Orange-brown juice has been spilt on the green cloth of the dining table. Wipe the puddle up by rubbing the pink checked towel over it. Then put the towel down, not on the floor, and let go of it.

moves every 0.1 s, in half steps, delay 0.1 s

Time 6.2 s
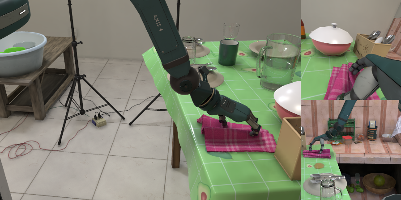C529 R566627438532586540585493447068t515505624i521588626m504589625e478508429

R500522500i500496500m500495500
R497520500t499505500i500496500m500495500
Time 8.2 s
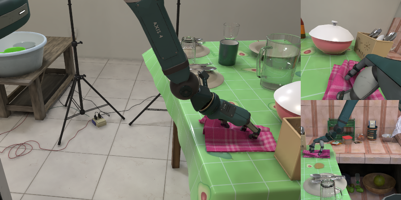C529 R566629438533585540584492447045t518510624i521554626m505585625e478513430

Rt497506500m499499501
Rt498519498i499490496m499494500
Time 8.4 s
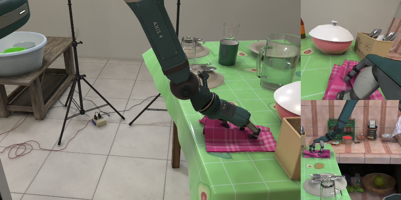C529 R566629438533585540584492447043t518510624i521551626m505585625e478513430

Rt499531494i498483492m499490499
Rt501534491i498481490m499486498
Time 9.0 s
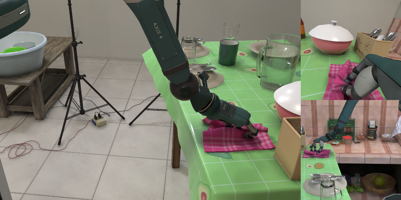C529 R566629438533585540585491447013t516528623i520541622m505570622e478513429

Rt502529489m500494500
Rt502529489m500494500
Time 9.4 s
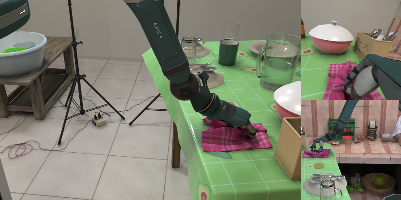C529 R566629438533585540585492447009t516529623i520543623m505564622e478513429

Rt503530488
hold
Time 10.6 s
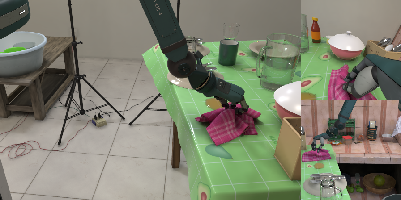C529 R563618456528586543590492456004t515533623i521545624m504558622e477502437

R484508607502482501500
R486524601502484501500t504528488
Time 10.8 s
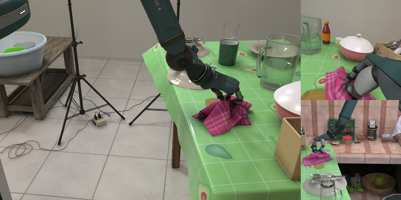C529 R562618464526586544592492461003t515533623i521545624m504558622e476501442

R488538592500486500500
R490544569500488500500
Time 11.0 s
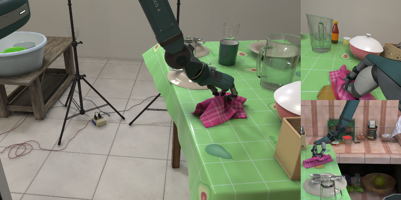C529 R560621477522586546594493468003t514534623i521546624m504558621e475504448

R493542544
R496526522501498498500
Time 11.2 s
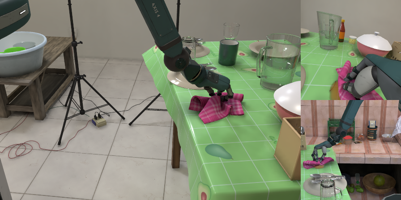C529 R559626484520586547596493471003t514534623i521546624m504558621e475509451

hold
R499502502500500500500
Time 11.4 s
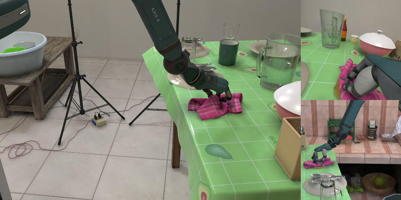C529 R559628485520586547596493472003t514534623i521546624m504557621e475512453

R500502500
hold
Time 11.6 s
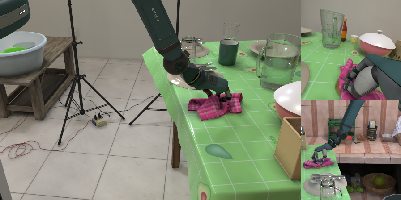C529 R559628485520586547596493472003t514534623i521546624m504557621e475512453

hold
hold
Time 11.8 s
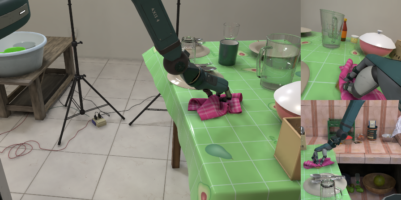C529 R559628485520586547596493472003t514534623i521546624m504557621e475512453

Ri497480489
hold
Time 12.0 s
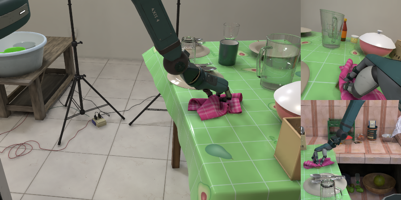C529 R559628485520586547596493472003t514534623i521546624m504557621e475512453

hold
R490506500
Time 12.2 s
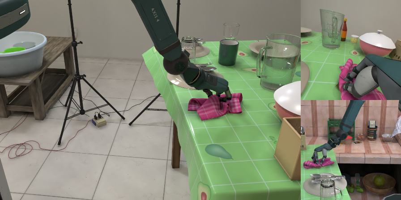C529 R559628485520586547596493472003t514534623i521546624m504557621e475512453

R481512496
R478512479
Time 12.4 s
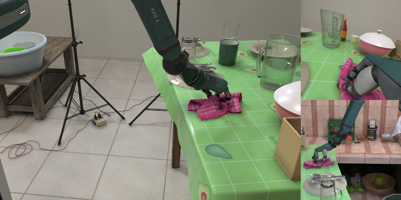C529 R558628485521586547596493472003t514534623i521546624m505558621e475512453

R481510459499504502500
R501510444499508502500
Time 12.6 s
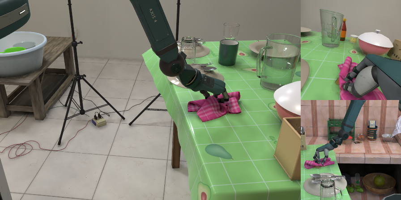C529 R556629482521586547595492471003t514534623i521546624m505558621e475511452

R524510443500510503500
R541508463502510501500m500502502
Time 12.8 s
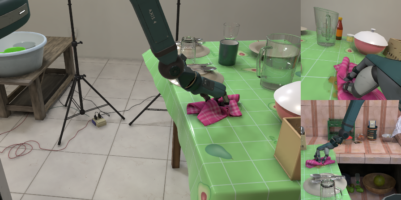C529 R557629477523586546595492468001t514534623i521546624m505555619e475511450

R551506490503506500500
R551506522503500500500
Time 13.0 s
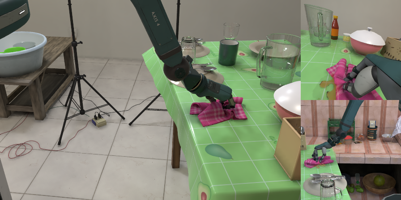C529 R561629474524586546594493466002t514534623i521546624m505555620e476512447

R543506546503496500500
R523506564501492498500
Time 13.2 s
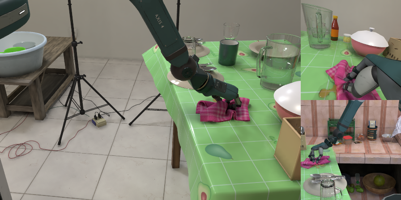C529 R566629477523585547594493466002t514534623i521546624m505555620e476516448

R501506570501490498500
R478506568500488500500
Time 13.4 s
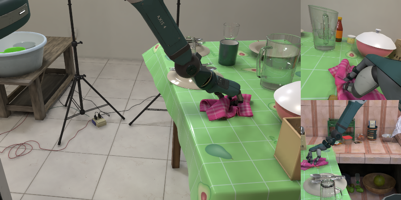C529 R568629484522585548595493469002t514534623i521546624m505556620e475519450

R458506561500488500500
R442506539499490502500
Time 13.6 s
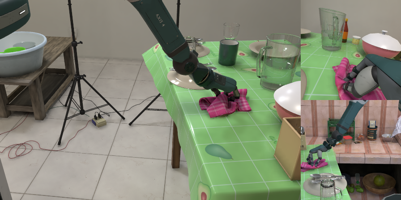C529 R565629490521585548596492473003t514534623i521546624m505558621e474520453

R433508514499494502500
R439508483498498503500
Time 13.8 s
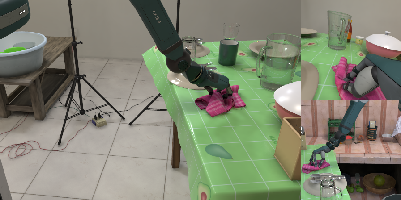C529 R561629493519585548597492475003t514534623i521546624m505559622e474517456

R446508458498502503500
R465508440498506503500
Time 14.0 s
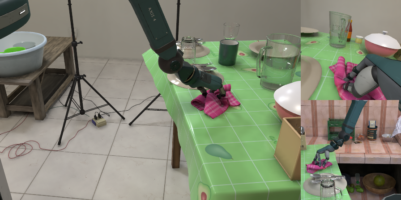C529 R554629490519586548597492476003t514534623i521546624m505560622e474512456

R484508429499510502500
R507506429499512502500
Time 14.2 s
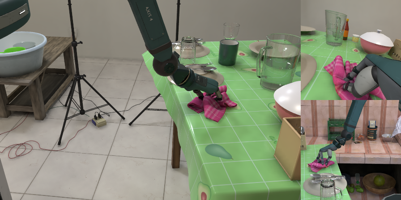C529 R551629484520586546596492473003t514534623i521546624m505559622e474509454

R526506433500512503500
R546506447502512501500
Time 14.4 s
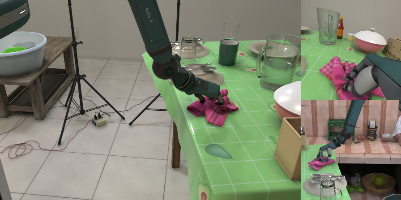C529 R551629478521586546595492470003t514534623i521546624m505558622e475508450

R559506463503510500500
R564506494
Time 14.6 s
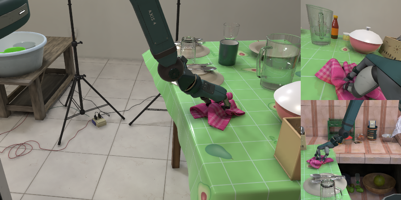C529 R556629473523586545594493466003t514534623i521546624m505558621e476510447

R561506522501500498500
R546506548501496498500
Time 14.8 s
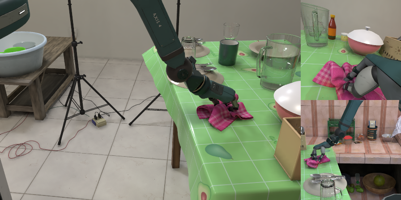C529 R564629472524586546593493464002t514534623i521546624m505557621e476513446

R527506564501492498500
R506506571501490498500
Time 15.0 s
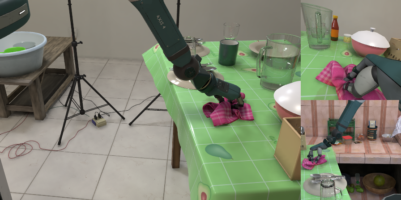C529 R567629476523585547594493465002t514534623i521546624m505557621e476518448

R486506571501490498500
R465506561500490500500
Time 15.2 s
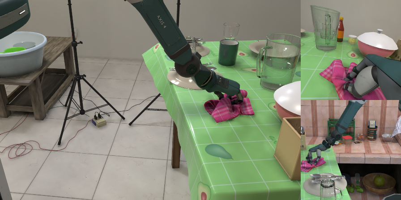C529 R568629485522585548595493470003t514534623i521546624m505558621e475520451

R446506547499490502500
R436506520497492500500
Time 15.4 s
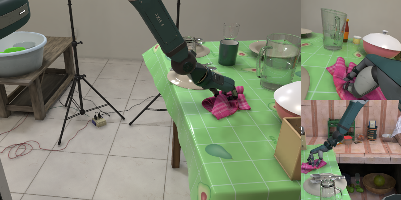C529 R565629489521585548596492472003t514534623i521546624m505559622e474519454

R434506492497496500500
R444506465498502503500
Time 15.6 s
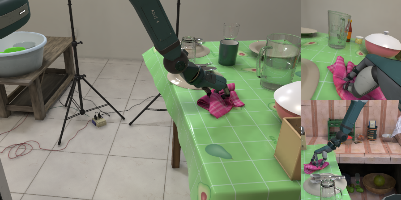C529 R557629492519586548597492476003t514534623i521546624m505559622e474515456

R461506445498506503500
R480506432498508503500
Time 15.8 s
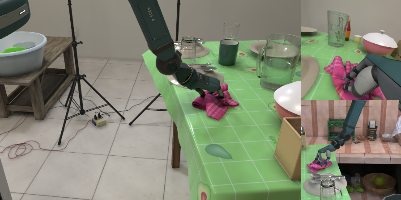C529 R552629487519586547596492475003t514534623i521546624m505559622e474511455

R498506427499512502500
R519506430500512500500
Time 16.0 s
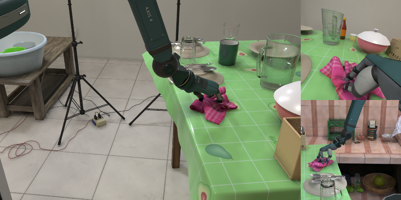C529 R551629480521586546596492472003t514534623i521546624m505558622e475509452

R536506437502512501500
R552506456502510501500
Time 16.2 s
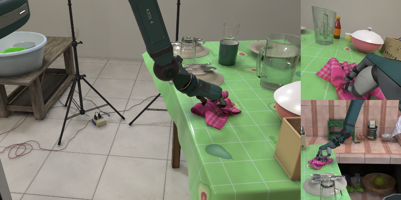C529 R552629475522586545594492468003t514534623i521546624m505558622e476509449

R564506477503508500500
R563506509503502500500
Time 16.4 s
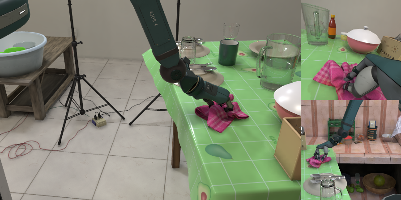C529 R559629470524586545593493464002t514534623i521546624m505557621e476510446

R555506537503498500500
R537506559501494498500
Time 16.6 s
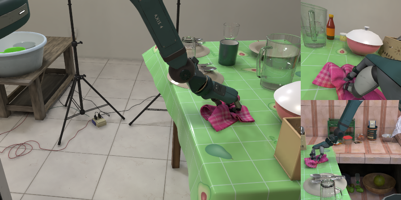C529 R564629470524586546593493463002t514534623i521546624m505557621e476514445

R514504569501490498500
R491506570501488498500
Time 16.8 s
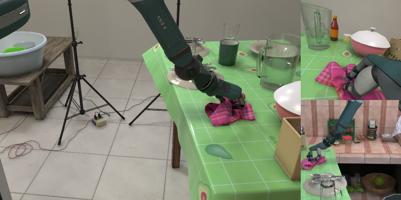C529 R568629478523585547594493466002t514534623i521546624m505558621e476518448

R472506566500488500500
R453506548500490500500
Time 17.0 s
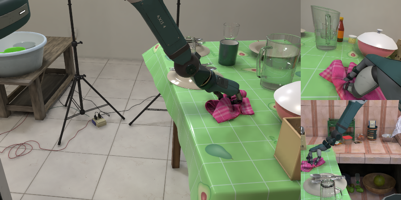C529 R567629485522585548595493470003t514534623i521546624m505558621e475519451

R441506527499492502500
R438506497497496500500
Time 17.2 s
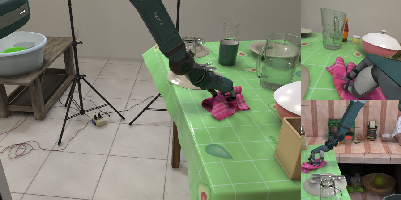C529 R562629489520585548596492473003t514534623i521546624m505559622e474517453

R446506468496500502500
R463506446498506503500
